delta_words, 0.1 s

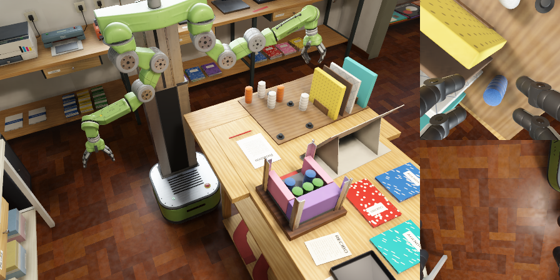R -674 1263 1153, -11 99 -8, 91 14 40, 126, tips 18 -74 147, 18 74 147, -18 74 147, -18 -74 147. L 525 959 1569, 22 97 -14, -84 26 47, 49, tips 18 32 147, 18 -32 147, -18 -32 147, -18 32 147. Base. Camera 2070, -4 70 71, 100 6 0

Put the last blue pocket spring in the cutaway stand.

R right 0 tipaway 0t500500500i500500500m500500500r500500500 L right 21 down 28 away 38 tipnear 1 ccw 4 tipright 2 open 1t500500500i500500500m500500500r500500500 B500500500
